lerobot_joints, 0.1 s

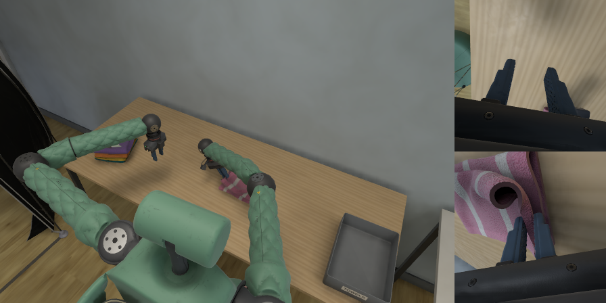R joints 83 -22 -113 44 -95 103 -114, 795 293 41, 1 -58 -81, -1 81 -58, 11. L joints 113 87 -112 118 90 -89 -59, 590 569 240, 0 0 -100, 100 1 0, 38. Torso joints 699. Base. Camera -189 -260 1332, 63 35 -70, 49 -87 1
{"right_j1.pos": 82.8, "right_j2.pos": -21.8, "right_j3.pos": -112.8, "right_j4.pos": 43.9, "right_j5.pos": -94.9, "right_j6.pos": 103.1, "right_j7.pos": -114.4, "right_grip.pos": 10, "left_j1.pos": 112.6, "left_j2.pos": 87.3, "left_j3.pos": -112.3, "left_j4.pos": 118.0, "left_j5.pos": 90.4, "left_j6.pos": -89.4, "left_j7.pos": -58.9, "left_grip.pos": 35, "t1.pos": 699.5, "forward.pos": 0.0, "left.pos": 0.0, "turn_left.pos": 0.0}

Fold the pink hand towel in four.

{"right_j1.pos": 81.6, "right_j2.pos": -21.6, "right_j3.pos": -110.5, "right_j4.pos": 43.6, "right_j5.pos": -97.9, "right_j6.pos": 104.2, "right_j7.pos": -114.6, "right_grip.pos": 5, "left_j1.pos": 112.7, "left_j2.pos": 87.3, "left_j3.pos": -112.3, "left_j4.pos": 118.1, "left_j5.pos": 90.4, "left_j6.pos": -89.5, "left_j7.pos": -58.9, "left_grip.pos": 35, "t1.pos": 699.1, "forward.pos": 0.0, "left.pos": 0.0, "turn_left.pos": 0.0}
